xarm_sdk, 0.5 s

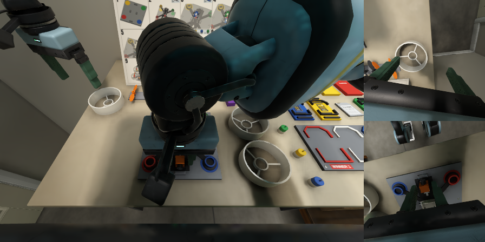R 339 4 42, -1 0 -100, 0 100 0, 34. L 550 291 101, 0 0 -100, 34 94 0, 110. Base. Head 0 52. Camera 229 0 318, 62 0 -79, 0 -100 0
right.set_servo_cartesian([339.2, 4.3, 42.0, -180.0, -0.4, -179.8])
right.set_gripper_position(261)
left.set_servo_cartesian([550.0, 291.1, 100.9, -179.8, 0.1, 160.4])
left.set_gripper_position(848)
base.move(0.0, 0.0, 0.0)
head.move(0.1, 51.9)

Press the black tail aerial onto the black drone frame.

right.set_servo_cartesian([379.7, -49.8, 76.3, -180.3, -0.3, -179.8])
left.set_servo_cartesian([550.1, 290.9, 101.1, -179.8, 0.1, 160.4])
